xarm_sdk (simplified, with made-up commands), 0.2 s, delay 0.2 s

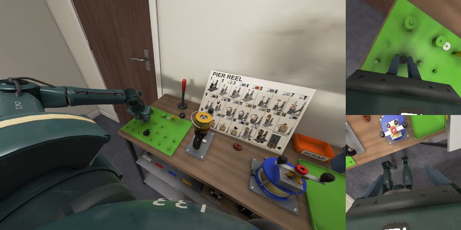R 317 -154 317, 0 0 -100, 0 -100 0, 110. L 410 483 23, 34 15 -93, 40 -92 0, 23. Base. Head 37 40. Camera 98 51 483, 61 46 -64, 60 -80 0
right.set_servo_cartesian([317.4, -153.8, 316.9, -180.0, 0.1, 0.0])
right.set_gripper_position(850)
left.set_servo_cartesian([410.5, 483.0, 22.9, 180.0, -22.1, 23.6])
left.set_gripper_position(175)
base.move(0.0, 0.0, 0.0)
head.move(37.0, 40.1)

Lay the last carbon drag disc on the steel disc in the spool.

right.set_servo_cartesian([317.1, -154.0, 316.8, -180.0, 0.0, 0.0])
left.set_servo_cartesian([412.0, 426.6, 87.3, 180.3, -18.0, 23.5])
left.set_gripper_position(144)
base.move(-0.1, 0.2, 0.0)
head.move(36.9, 40.1)
